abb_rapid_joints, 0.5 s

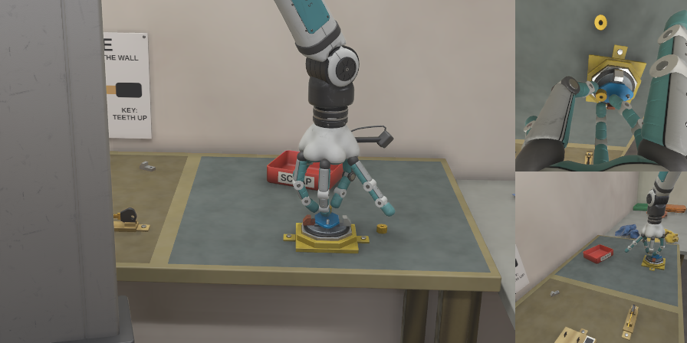R joints 71 51 97 0 32 170, 240 -519 59, 0 0 -100, -49 87 0, 27, tips 0 -21 147, 111 -36 131, 13 17 146, -13 18 147, -113 -37 129. Torso joints 823. Camera -1098 -96 647, 91 -20 -35, -21 -98 1
MoveAbsJ [70.8,50.9,96.8,-0.2,32.2,170.1], vmax, fine, tool0;
g_MoveTo 26.8;
Set_thumb [0.0,-21.2,146.6];
Set_index [111.0,-36.3,130.8];
Set_middle [12.8,17.0,146.5];
Set_ring [-12.9,17.6,147.0];
Set_little [-112.9,-36.7,129.0];
Set_torso [823.2];

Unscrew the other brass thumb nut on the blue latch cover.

MoveAbsJ [70.8,50.9,96.9,-0.2,32.1,170.1], vmax, fine, tool0;
g_MoveTo 1.3;
Set_thumb [0.0,-12.4,146.6];
Set_index [112.3,-36.8,129.6];
Set_middle [8.0,10.6,146.7];
Set_ring [-6.3,9.4,146.3];
Set_little [-112.3,-36.1,129.7];
